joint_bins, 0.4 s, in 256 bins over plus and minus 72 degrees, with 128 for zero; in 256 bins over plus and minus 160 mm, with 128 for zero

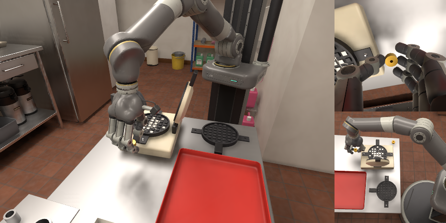R joints 11 52 18 63 -36 76 -22, 773 -17 95, 4 1 -100, 99 11 5, 23, tips 0 -22 175, 30 18 177, 0 24 179, -30 18 177. Torso joints 674. Base. Camera 1097 369 497, -69 -51 -51, -60 80 0

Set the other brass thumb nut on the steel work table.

118 135 113 121 137 127 197 14 128 128 128 128 128 128 128 127 128 128 128 128 128 128 128 128
